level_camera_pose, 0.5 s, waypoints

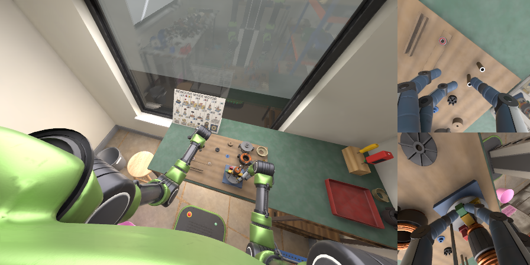R 287 853 260, -31 95 -5, -63 -24 -74, 36, tips 0 -18 145, 12 9 147, -12 61 146. L 9 837 481, 1 100 -3, -22 3 97, 37, tips 0 21 146, 12 -49 147, -12 -18 147. Base. Camera 947, 0 82 57, 100 0 0
R572713315469595495437476426036t500500500i500500500m500500500 L502709370501600497478503597037t500500500i500500500m500500500 B500500500

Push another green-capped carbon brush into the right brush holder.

R573713315469595495437476426021t500504499i500494498
